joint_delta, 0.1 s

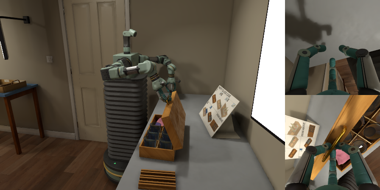R joints 114 90 -103 95 -116 81 -17, 470 -596 277, 52 -1 -85, -85 2 -52, 9, tips 0 -12 147, 11 7 147, -11 8 147. L joints 86 46 -101 117 -128 94 -37, 429 209 105, 0 0 -100, 17 -99 0, 40, tips 0 28 147, 24 -14 147, -24 -14 146. Torso joints 422. Base. Camera 573 -1774 670, -21 93 -29, 98 22 -1

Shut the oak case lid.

R492575502574498452514499t500500499i500500500m500499500 L500500500500500500500499t500500500i500500500m500500500 B500500500
